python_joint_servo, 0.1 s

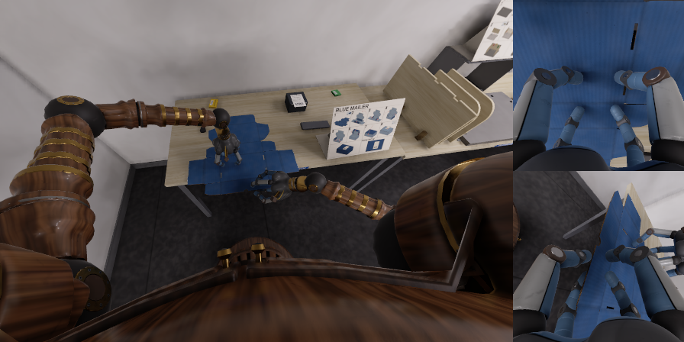R joints 96 54 -136 129 58 -34 47, 441 -69 44, 32 75 -58, 95 -25 20, 42, tips 0 -30 179, 31 0 179, 0 31 179, -32 0 179. L joints 25 84 -117 94 81 -65 27, 646 59 24, -1 1 -100, -70 71 1, 87, tips 0 51 180, 50 0 179, 0 -55 181, -48 0 179. Torso joints 363. Base. Camera 100 -11 810, 49 -7 -87, -15 -99 0
right.servo_j([1.675, 0.936, -2.366, 2.254, 1.014, -0.600, 0.812])
right.gripper.move(0.042)
right.move_thumb(0.000, -0.030, 0.179)
right.move_index(0.031, 0.000, 0.179)
right.move_middle(0.000, 0.031, 0.179)
right.move_ring(-0.032, 0.000, 0.179)
left.servo_j([0.442, 1.463, -2.036, 1.644, 1.422, -1.128, 0.467])
left.gripper.move(0.087)
left.move_thumb(0.000, 0.051, 0.180)
left.move_index(0.050, 0.000, 0.179)
left.move_middle(0.000, -0.055, 0.181)
left.move_ring(-0.048, 0.000, 0.179)
torso.move(0.363)
base.move(0.000, 0.000, 0.000)

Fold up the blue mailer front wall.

right.servo_j([1.576, 0.937, -2.265, 2.314, 0.901, -0.763, 0.994])
right.move_ring(-0.025, 0.002, 0.177)
left.servo_j([0.442, 1.442, -2.057, 1.636, 1.392, -1.106, 0.476])
left.gripper.move(0.085)
left.move_thumb(0.000, 0.051, 0.179)
left.move_index(0.055, -0.001, 0.181)
left.move_middle(0.000, -0.052, 0.181)
